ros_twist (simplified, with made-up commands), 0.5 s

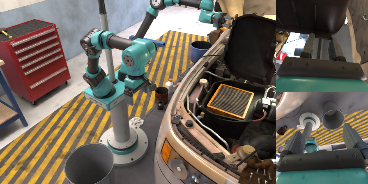R 634 -444 1254, 0 0 -100, 0 -100 0, 94. L 714 404 1351, 97 -23 3, 1 16 99, 36. Camera 1102 -977 1802, -53 61 -60, 78 63 -4

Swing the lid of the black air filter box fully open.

right_twist: {linear: {x: 0.000, y: 0.000, z: 0.000}, angular: {x: 0.00, y: 0.00, z: 0.00}}
right_gripper: {position: 0.094}
left_twist: {linear: {x: -0.009, y: 0.007, z: -0.002}, angular: {x: -0.01, y: -0.01, z: 0.01}}
left_gripper: {position: 0.000}
